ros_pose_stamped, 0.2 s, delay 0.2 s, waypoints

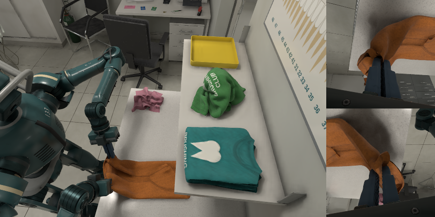R 350 -122 1039, 13 50 -85, -98 -8 -20, 7. L 341 -11 1040, 22 -47 -85, 97 8 21, 3. Base. Camera 583 -357 1813, -4 62 -78, 100 6 0
right_pose: {position: {x: 0.3502, y: -0.1222, z: 1.0391}, orientation: {x: -0.726, y: 0.633, z: 0.119, w: 0.243}}
right_gripper: {position: 0.0074}
left_pose: {position: {x: 0.3413, y: -0.0107, z: 1.0404}, orientation: {x: 0.671, y: 0.690, z: -0.097, w: 0.254}}
left_gripper: {position: 0.0031}
base: {forward: 0.0000, left: 0.0000, turn_left: 0.000}

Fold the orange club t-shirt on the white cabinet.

right_pose: {position: {x: 0.4101, y: -0.1188, z: 1.0591}, orientation: {x: -0.726, y: 0.633, z: 0.120, w: 0.240}}
right_gripper: {position: 0.0073}
left_pose: {position: {x: 0.4012, y: -0.0072, z: 1.0504}, orientation: {x: 0.671, y: 0.690, z: -0.098, w: 0.252}}
left_gripper: {position: 0.0005}
